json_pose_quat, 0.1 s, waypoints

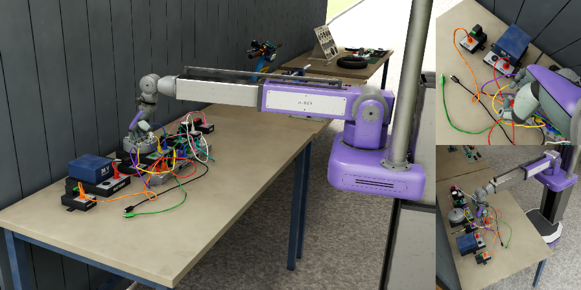R 812 109 169, -44 22 -87, 88 -10 -47, 11, tips 17 27 104, 17 69 106, 7 36 86, -9 32 78, -18 32 70. Base. Camera 87 1556 805, 27 -89 -37, -95 -30 1
{"arm": {"position": [0.812, 0.109, 0.169], "rotation": [0.234, -0.737, -0.627, 0.097], "gripper": 0.011, "thumb": [0.017, 0.027, 0.104], "index": [0.017, 0.069, 0.106], "middle": [0.007, 0.036, 0.086], "ring": [-0.009, 0.032, 0.078], "little": [-0.018, 0.032, 0.070]}, "base": [0.000, 0.000, 0.000]}

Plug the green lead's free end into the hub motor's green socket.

{"arm": {"position": [0.805, 0.130, 0.169], "rotation": [0.216, -0.617, -0.751, 0.088], "gripper": 0.012, "thumb": [0.017, 0.026, 0.104], "index": [0.017, 0.071, 0.106], "middle": [0.006, 0.036, 0.085], "ring": [-0.009, 0.031, 0.077], "little": [-0.018, 0.033, 0.071]}, "base": [0.000, -0.001, 0.000]}
